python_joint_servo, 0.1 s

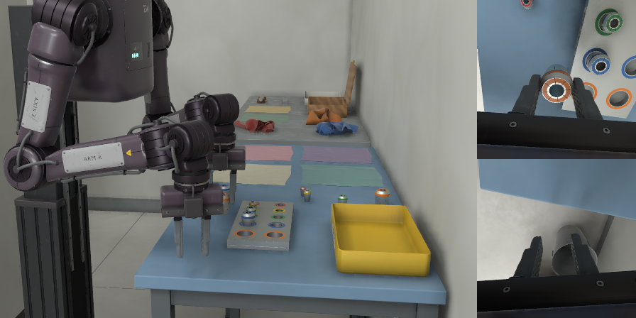R joints -18 5 6 123 24 -107 40, 342 -301 74, 0 1 -100, 93 37 0, 35. L joints 2 5 -49 112 14 -110 -44, 329 -19 88, 0 0 -100, 99 17 0, 40. Torso joints 845. Base. Camera 639 -1286 493, -20 95 -23, 98 21 0
right.servo_j([-0.314, 0.087, 0.109, 2.148, 0.426, -1.867, 0.705])
right.gripper.move(0.035)
left.servo_j([0.033, 0.085, -0.855, 1.954, 0.236, -1.916, -0.766])
left.gripper.move(0.040)
torso.move(0.845)
base.move(0.000, 0.000, 0.000)

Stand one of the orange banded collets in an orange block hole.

right.servo_j([-0.314, 0.087, 0.107, 2.148, 0.425, -1.867, 0.708])
left.servo_j([0.033, 0.086, -0.853, 1.956, 0.236, -1.917, -0.767])
left.gripper.move(0.031)
base.move(0.000, 0.000, -0.046)
